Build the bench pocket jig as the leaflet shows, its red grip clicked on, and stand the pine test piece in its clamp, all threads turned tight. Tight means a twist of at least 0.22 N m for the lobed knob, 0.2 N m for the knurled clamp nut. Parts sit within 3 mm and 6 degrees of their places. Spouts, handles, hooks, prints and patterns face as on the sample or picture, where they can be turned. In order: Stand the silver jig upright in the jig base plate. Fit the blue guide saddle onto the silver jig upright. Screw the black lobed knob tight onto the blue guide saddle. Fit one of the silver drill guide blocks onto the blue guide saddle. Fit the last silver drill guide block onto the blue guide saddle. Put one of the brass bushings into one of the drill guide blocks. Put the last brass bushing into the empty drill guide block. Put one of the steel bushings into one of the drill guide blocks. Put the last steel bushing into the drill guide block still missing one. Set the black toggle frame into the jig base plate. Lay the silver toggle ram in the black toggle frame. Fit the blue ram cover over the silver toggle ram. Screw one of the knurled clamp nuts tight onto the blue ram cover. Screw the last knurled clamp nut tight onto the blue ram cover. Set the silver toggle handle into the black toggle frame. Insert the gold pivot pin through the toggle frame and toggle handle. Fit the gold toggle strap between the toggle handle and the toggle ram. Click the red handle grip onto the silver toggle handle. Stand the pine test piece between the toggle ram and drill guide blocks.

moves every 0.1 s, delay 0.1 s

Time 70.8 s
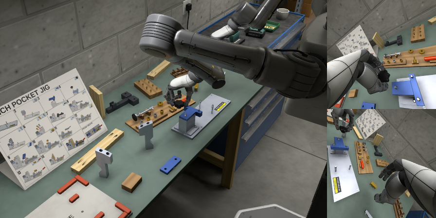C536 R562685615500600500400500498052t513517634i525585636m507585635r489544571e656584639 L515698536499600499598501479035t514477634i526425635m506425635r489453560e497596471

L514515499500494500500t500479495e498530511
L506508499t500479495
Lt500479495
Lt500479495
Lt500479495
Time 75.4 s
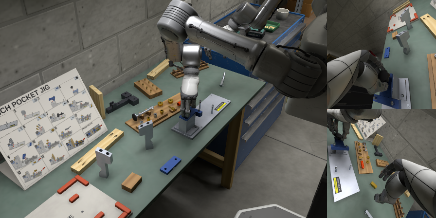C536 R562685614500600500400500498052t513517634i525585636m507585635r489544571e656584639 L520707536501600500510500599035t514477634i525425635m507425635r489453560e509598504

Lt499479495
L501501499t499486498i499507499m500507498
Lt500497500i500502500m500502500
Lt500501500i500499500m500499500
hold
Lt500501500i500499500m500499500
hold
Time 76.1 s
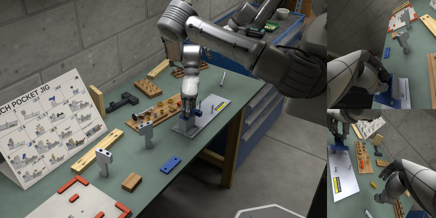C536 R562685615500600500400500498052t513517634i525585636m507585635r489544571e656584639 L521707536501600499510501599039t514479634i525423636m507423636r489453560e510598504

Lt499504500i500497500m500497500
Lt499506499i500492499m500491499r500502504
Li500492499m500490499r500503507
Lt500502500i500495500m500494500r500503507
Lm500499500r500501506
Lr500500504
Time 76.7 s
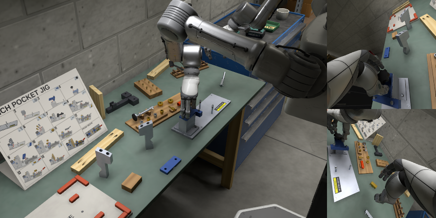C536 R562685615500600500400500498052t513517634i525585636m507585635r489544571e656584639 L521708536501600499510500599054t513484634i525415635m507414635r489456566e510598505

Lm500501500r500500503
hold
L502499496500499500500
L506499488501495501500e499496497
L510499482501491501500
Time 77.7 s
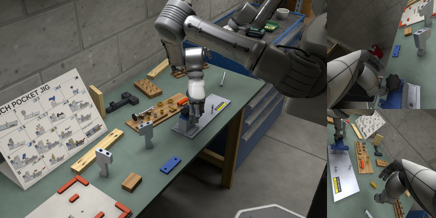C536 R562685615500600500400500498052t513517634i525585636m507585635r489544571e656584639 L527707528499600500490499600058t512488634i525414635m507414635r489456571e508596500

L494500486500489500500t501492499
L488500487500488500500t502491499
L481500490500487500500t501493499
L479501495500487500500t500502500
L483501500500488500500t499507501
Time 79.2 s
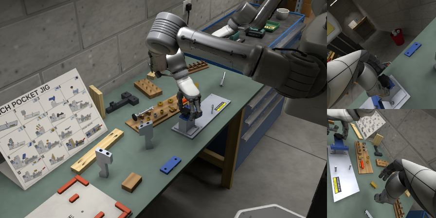C536 R562685615500600500400500498052t513517634i525585636m507585635r489544571e656584639 L523707533500600500436500577062t512493634i525414635m507414635r489456571e501603491

L517500504500489499500t501493500e501503503
L516500501500489499500t501493500
L514499497499489499500t501492500
L512498493499489498500t501492500
L508499489499489498500
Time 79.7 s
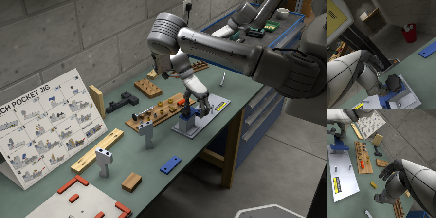C536 R562685615500600500400500498052t513517634i525585636m507585635r489544571e656584639 L531707535501600498423502563058t512488634i525414635m507414635r489456571e502603492

L504499486499489498500t501492499
L498499483499489498500t501492499
L493500481499488498500
L489501483500488498500
L487501487500488498500t499507501
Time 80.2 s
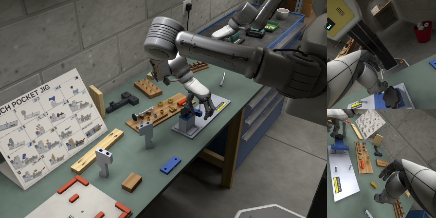C536 R562685614500600500400500498052t513517634i525585636m507585635r489544571e656584639 L533707529505600497412505548043t515474633i525414635m507414635r489456571e498604483

L486501492499488499500t498510501
L487501497499489499500t498512501
L489500501500489499500t498513501
L489500506501489500500t498514501
L491500511501489500500t498513501
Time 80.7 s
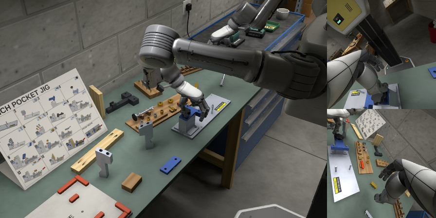C536 R562685614500600500400500498052t513517634i525585636m507585635r489544571e656584639 L527707526507600498404508528049t514480633i525414635m507414635r489456571e495605474

L493500513500491500500t498511501
L497499511500495500500
hold
Lt500498500
L501499498t501496500
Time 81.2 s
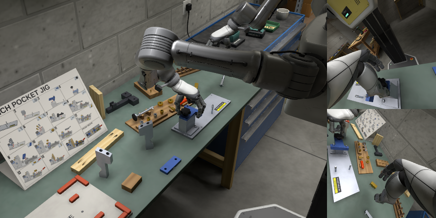C536 R562685615500600500400500498052t513517634i525585636m507585635r489544571e656584639 L524707531507600498402508518063t511493634i525414635m507414635r489456571e495606473

Lt501494500
L501499503501498500500t501492500
L501499511501494500500t502491499
L502499518500491500500t502490499
L505499520500490500500t502489499
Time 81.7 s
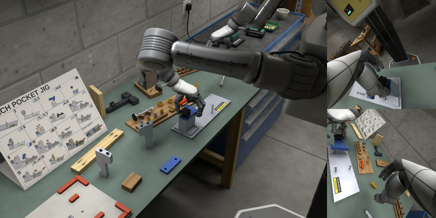C536 R562685614500600500400500498052t513517634i525585636m507585635r489544571e656584639 L524707533507600499401507512061t512491634i525414635m507414635r489456571e495607473

L509499519500489500500t502488499
L511499516501489500500t502487500
L513499511501489500500t502487500
L514499505501489500500t502488500e500499500
L514499500500489499500t502490499e499499496
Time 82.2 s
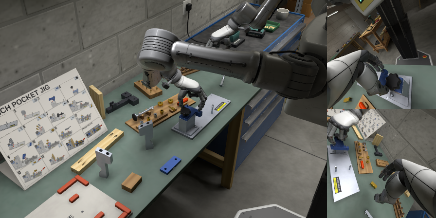C536 R562685615500600500400500498052t513517634i525585636m507585635r489544571e656584639 L528707543507600501401507493054t513484634i525414635m507414635r489456571e495608476

L513499495500489499500
L510499491501489500500t500498500
L508500486501489500500t500501500
L506500484500489499500t499505501
L503501483500488499500t499508501
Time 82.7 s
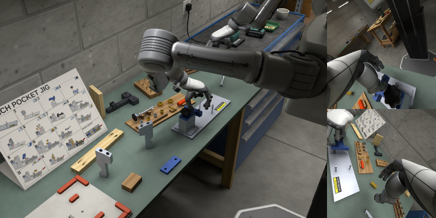C536 R562685615500600500400500498052t513517634i525585636m507585635r489544571e656584639 L534707540507600502404508474043t515473633i525414635m507414635r489456571e494607470

L499501484501488500500t498511501
L496501485501489500500t498512501
L492501489500489499500t498513501
L489501493500489499500t498513501
L486500498500489500500t498513500
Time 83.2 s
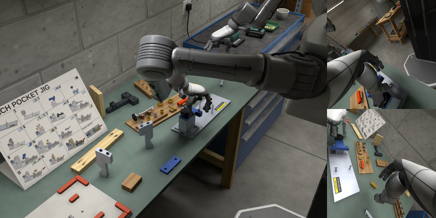C536 R562685614500600500400500498052t513517634i525585636m507585635r489544571e656584639 L533707534508600503411508455049t514479634i525414635m507414635r489456571e493606459

L484500502501489500500t498511500
L483500507501489500500
L483500513501490500500
L486499516500490500500t500499500
L489499517500489501500t501495500
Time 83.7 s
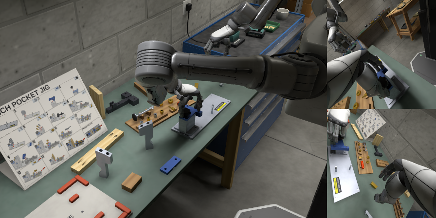C536 R562685614500600500400500498052t513517634i525585636m507585635r489544571e656584639 L525707537508600505421509439063t511494634i525414635m507414635r489456571e493607454

L492499517501489501500t501493500
L496499516501490500500t501491500
L500499514501490500500t502490500
L504499512500489500500t502490500
L508499509500489500500t502490500
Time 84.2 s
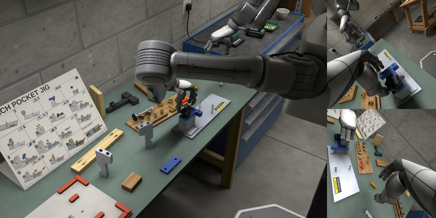C536 R562685614500600500400500498052t513517634i525585636m507585635r489544571e656584639 L521707546506600507435509425059t512489634i525414635m507414635r489456571e493608457

L512499506501489500500t502490500
L516499501501489500500t502489500
L519499495500489500500
L519499490500488500500
L515500488501488500500t499505500
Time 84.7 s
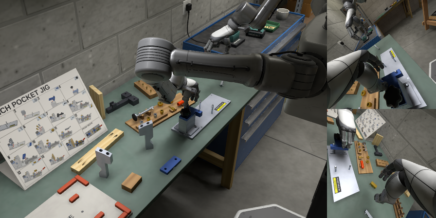C536 R562685615500600500400500498052t513517634i525585636m507585635r489544571e656584639 L527707549504600508450509414044t515474634i525414635m507414635r489456571e493607458

L509501488501488500500t499507500
L505501487500489499500t499509500
L501501487500489499500t498509500
L497500487500489500500t498511501
L492499489501489501500t498510501
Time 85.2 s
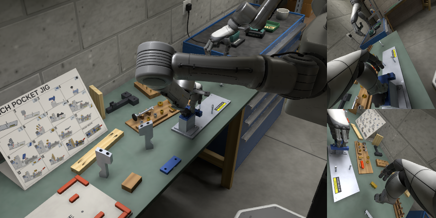C536 R562685615500600500400500498052t513517634i525585636m507585635r489544571e656584639 L531707543503600509469509405048t514479633i525414635m507414635r489456571e493607452

L487500491501490500500
L483500493500490500500t499507500
L478500497500489501500t499506500
L481500500501492501500t500501500
Lt501496500
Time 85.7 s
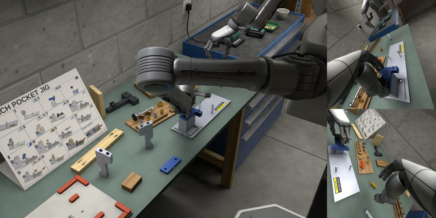C536 R562685614500600500400500498052t513517634i525585636m507585635r489544571e656584639 L523707540501600509488509401062t512493634i525414635m507414635r489456571e493608446

L498499500t501493500
L500499500500500500500t501492500
Lt502490500
Lt502489500
Lt502487500
L495499502500498501500t502486500
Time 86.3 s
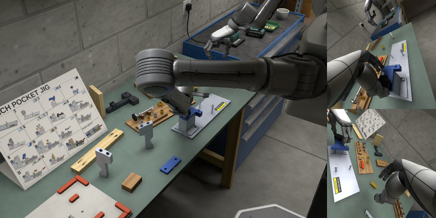C536 R562685614500600500400500498052t513517634i525585636m507585635r489544571e656584639 L522708540501600510490510401061t512492634i525414635m507414635r489456571e493608444

L488498505500493501500t502485500
L484498508501490500500t503484499
L485498511501490500500t503484499
L490499512500490500500t503483499
L496498514500489500500t503485499
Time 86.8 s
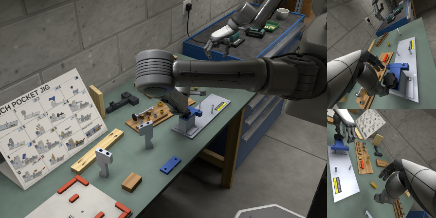C536 R562685614500600500400500498052t513517634i525585636m507585635r489544571e656584639 L516708541500600510501510400058t512489634i525414635m507414635r489456571e493609445

L502498513501489500500t502488499
L507498512501489501500
L512498510500489501500t501497499e500502522
L514499508500489500500t500503500e500501522
L515500505501489500500t499507501
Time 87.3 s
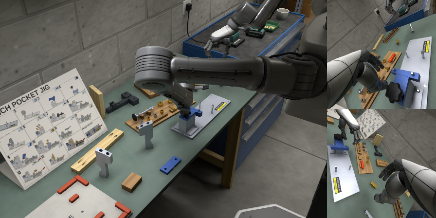C536 R562685614500600500400500498052t513517634i525585636m507585635r489544571e656584639 L515707548498599510521510403040t515471633i525414635m507414635r489456571e493609452

L516500502501489500500t498510501
L515500498500489500500t498511501
L513500495500489500500t498512501
L509500491500489501500t498512501
L505500488500490501500t498511501
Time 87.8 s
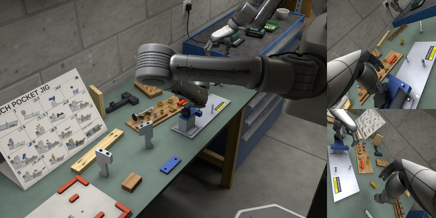C536 R562685615500600500400500498052t513517634i525585636m507585635r489544571e656584639 L522707550496599510540510409047t514478633i525414635m507414635r489456571e493612459

L501500486500490500500t499509500e499503498
L496500484500489500500e500502497
L491500484500489500500e500501494
L487500484500490500500t500501500
L484500485499490500500t500497500
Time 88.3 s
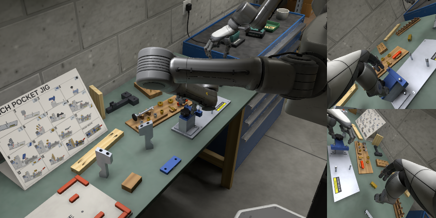C536 R562685615500600500400500498052t513517634i525585636m507585635r489544571e656584639 L522707543494599509558510419060t512490634i525414635m507414635r489456571e492614458

L482500487498490499500t501494501
L481500492498490499500t501492501
L481499496498490499500t501491501
L484499500499489498500t502490500e501494506
L486499504499489498500t502489500
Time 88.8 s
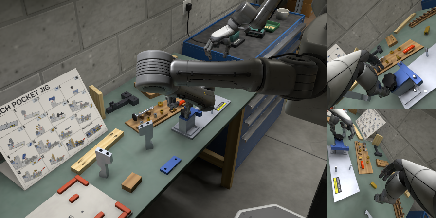C536 R562685614500600500400500498052t513517634i525585636m507585635r489544571e656584639 L513708537495600505572507431060t512491634i525414635m507414635r489456571e492614453

L490499509498489499500t502489499
L494499513498489499500t502488499
L499498516499489498500t502488499
L505498519500489498500t502489499
L511500519499488498500
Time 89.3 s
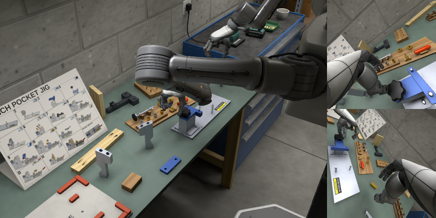C536 R561685614500600500400500498052t513517634i525585636m507585635r489544571e655584639 L507708540498600501584502446049t514479634i525414635m507414635r489456571e493612459

L513500515499488499500t499504501e504503530
L513499509500489500500t499508501
L512499504501489501500t498510501
L511500499500489500500t498509501
L511500495500489500500t499508501
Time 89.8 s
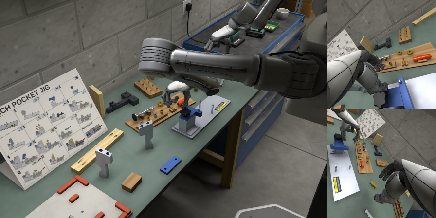C536 R562685615500600500400500498052t513517634i525585636m507585635r489544571e656584639 L512708547500600500593500464047t514478633i525414635m507414635r489456571e494614472

L509499491500489500500t499507500
L508499486500490500500t499506500
L511499479500490500500e501502501
L515500473500490500500
L512500478500493500500
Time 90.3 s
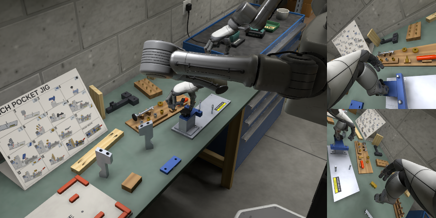C536 R562685615500600500400500498052t513517634i525585636m507585635r489544571e656584639 L518708542500600500599500483056t512487634i525414635m507414635r489456571e495616475

Lt500498500
L501499498499499500500t500497500
hold
hold
hold
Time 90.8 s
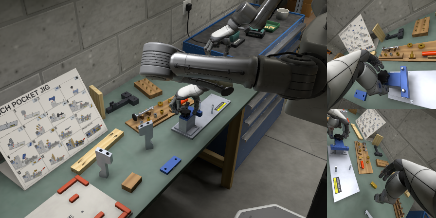C536 R562685615500600500400500498052t513517634i525585636m507585635r489544571e656584639 L520708536500600500599500490055t513485634i525414635m507414635r489456571e495617475

hold
hold
L500500497
hold
hold
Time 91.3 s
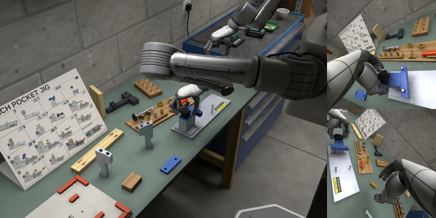C536 R562685614500600500400500498052t513517634i525585636m507585635r489544571e656584639 L520708536500600500599500490054t513485634i525414635m507414635r489456571e495617474

L500499499500501500500t500499500i500501500
L500499500t501496500i500504500m500504500
L500499500501501500500t501495500i500505500m500505500
L501499499501501500500t501495500i500505500m500505500
L501499498500502500500t501496500i500505500m500505500
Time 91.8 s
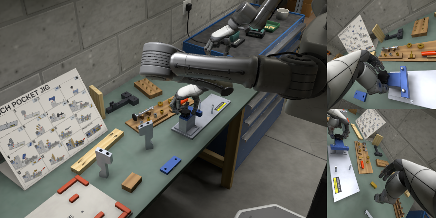C536 R562685615500600500400500498052t513517634i525585636m507585635r489544571e656584639 L520708537500600500599500489048t513482634i525418636m507418635r489456571e495617474

L501499498500503500500t501496500i500505500m500505500
L500500499500505500500t501496500i500505500m500504500
L500500499500509500500t501496500i500505500m500499500
L500499499500518500500t500493499i500503499m500503499e498493487
L500499498500528500500t502479495i499509498m500510497r500500497
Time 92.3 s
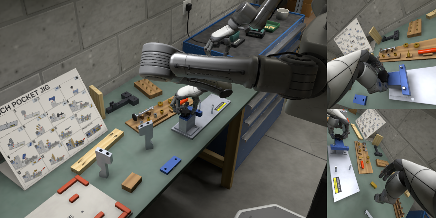C536 R562685615500600500400500498052t513517634i525585636m507585635r489544571e656584639 L520708537500600500597500477038t514477634i526424636m507422635r489456571e494617472

L500500498500540500500t503467489i498515495m499517494e495486465
L499500497501549500500t504464487i498517495m499517494r500500497e496481456
L499499497501554500500t503464487r500500497
L498499498501556500500t503465488i498515496r500500497
L497499498500556500500t503465488m501517494r500500497e503481472
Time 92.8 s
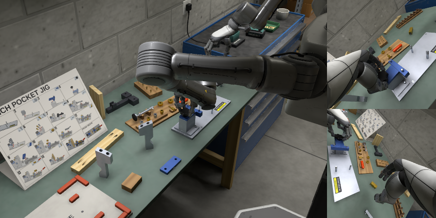C536 R562685614500600500400500498052t513517634i525585636m507585635r489544571e656584639 L521708536500600500552500414034t514475634i526426635m505424635r489456567e493609456

L497499499500556500500t503465488r500499497
L498499500500556499500t503465487i498516495r500499497
L500499500501557499500t503465488i498517495m501515495r500499497
L502499500500557499500t503465488i498519495m501513495
L505499499499555499500t502466488i498521494r500499498e502495537
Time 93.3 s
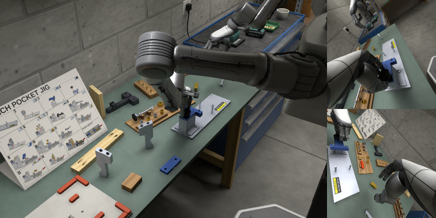C536 R561685614500600500400500498052t513517634i525585636m507585635r489544571e656584639 L519708537499600501457500410031t515473634i525422635m505429634r489455562e494600451

L508498497499547499500t502468488m501507496e502501535
L508498494499535499500t502466487i499528492m501509497r499498499e502503529
L508498493499520499500t504465487i499525494m500511496e501504518
Lt503466487
L507499490499503499500t504466487
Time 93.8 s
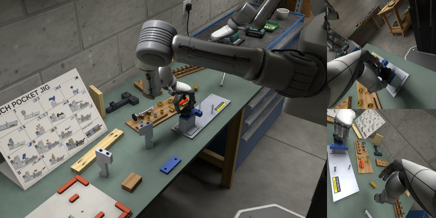C536 R562686615500600500400500498052t513517634i525585636m507585635r489544571e657584639 L519708539499600501413500450025t515471633i524423636m506436633r488453560e495599464

Lt504466487
Lt504466487
L508499491499502499500t504466487
L508499490499503499500t504466487
L508499490499506499500t504466487
L508499490499509499500t504466487e499507505
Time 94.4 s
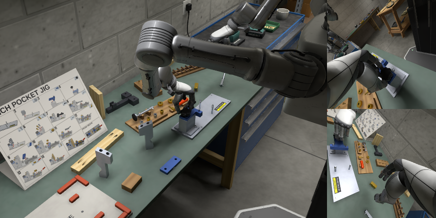C536 R562685615500600500400500498052t513517634i525585636m507585635r489544571e657584639 L518708539499600501412500452025t515470633i523422636m505435633r488453560e495599465

L508499490499514500500t503467487e499510508
L508499490499517500500t503467487
L508499490499520499500t503467487
L507499489498522499500t503467487e501511516
L507499488498523499500t503467487e501513516
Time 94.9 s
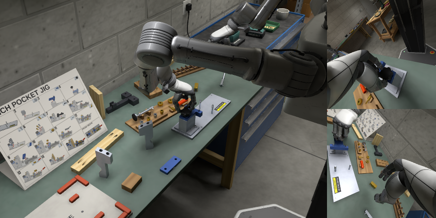C536 R562685615500600500400500498052t513517634i525585636m507585635r489544571e656584639 L519708539499600502404500471024t515469633i522422636m505437632r488453560e495601468

L506499487498523500500t503468487
L505499487499523500500t503468487
L504499487499523500500t503469487m501502498
L504499486498523500500t503469487
L503499485498521500500t503469487
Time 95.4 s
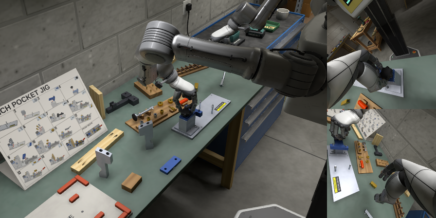C536 R562685615500600500400500498052t513517634i525585636m507585635r489544571e656584639 L520708540499600502401499512018t516467633i522422636m505444630r488453560e496604476

L502499485498514500500t503470488
L501499485498507500500t503470488
L500500485t503470488
Lt503470488
Lt502477491i500519495
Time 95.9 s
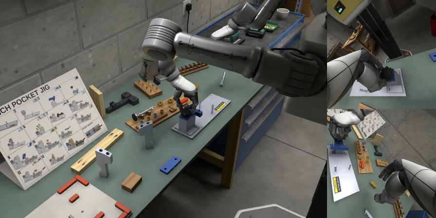C536 R562685615500600500400500498052t513517634i525585636m507585635r489544571e656584639 L521708540500600501404499526018t516467633i522422637m505445629r488453560e498604482

Lt501492498i501507499m500499500
Lt500501500i500499500
hold
Lm500498500
Lt500500499i500499500m500497501
Lt500502500i500498500m500494501
Lt499507500i501495499m500484503r500502503
Lt498510501i502493499m501473505r501503507
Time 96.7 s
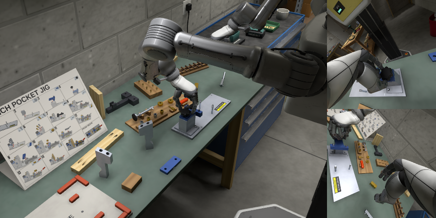C536 R562685615500600500400500498052t513517634i525585636m507585635r489544571e656584639 L521708540499600501404499527022t515470633i522419637m504445629r488453560e498604482

Lt498511501i502493499m502464506r501503507
Lt499508501i502496500m506463505r500501506
Li501500499m504486501r500500504
Li501502500m501504501r500500503
Li501502500m498510501
